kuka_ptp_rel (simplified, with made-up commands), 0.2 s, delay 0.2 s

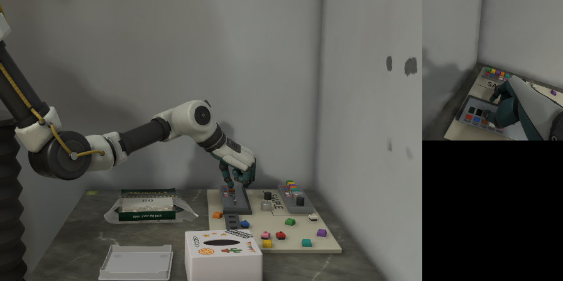R joints 25 8 79 -9 -62 58, 607 -323 49, 29 24 -93, 65 -76 1, 11, tips 16 29 124, 16 65 126, 7 44 74, -10 41 66, -21 39 59. Torso joints 345. Camera -384 -1154 411, 72 67 -19, 68 -73 1

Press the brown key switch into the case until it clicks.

PTP_REL {A1 0.01, A2 0.08, A3 -0.08, A4 0.11, A5 0.07, A6 -0.01}
GRIP(10.9)
